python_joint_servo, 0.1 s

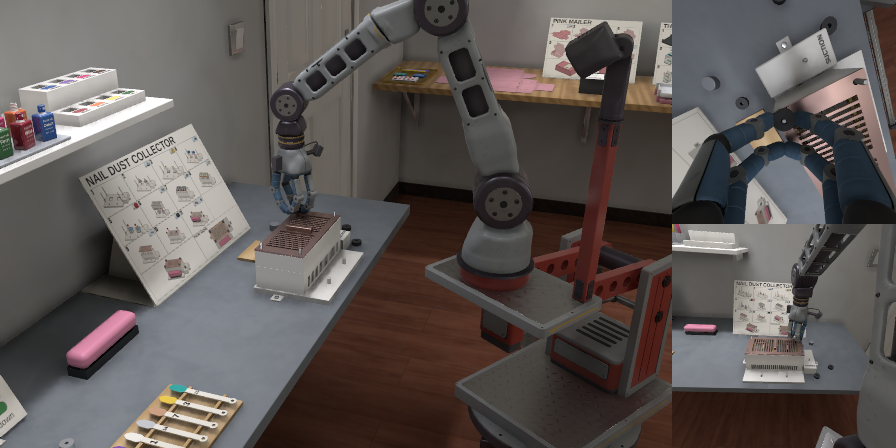R joints 45 16 113 0 51 -143, 648 -334 896, 0 1 -100, -13 99 1, 18, tips 18 -16 146, 18 18 146, -18 5 141, -18 -5 141. Torso joints 276. Base. Camera 1489 954 1530, -55 -73 -40, -80 60 0
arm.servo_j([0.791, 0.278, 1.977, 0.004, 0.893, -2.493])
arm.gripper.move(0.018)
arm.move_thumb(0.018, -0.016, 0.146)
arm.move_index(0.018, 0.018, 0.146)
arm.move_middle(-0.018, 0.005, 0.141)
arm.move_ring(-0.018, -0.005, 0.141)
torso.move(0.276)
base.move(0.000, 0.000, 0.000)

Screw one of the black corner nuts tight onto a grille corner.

arm.servo_j([0.806, 0.287, 1.960, 0.001, 0.899, -1.983])
arm.gripper.move(0.003)
arm.move_thumb(0.019, -0.005, 0.141)
arm.move_index(0.018, -0.002, 0.138)
arm.move_middle(-0.018, 0.000, 0.140)
arm.move_ring(-0.018, 0.000, 0.140)
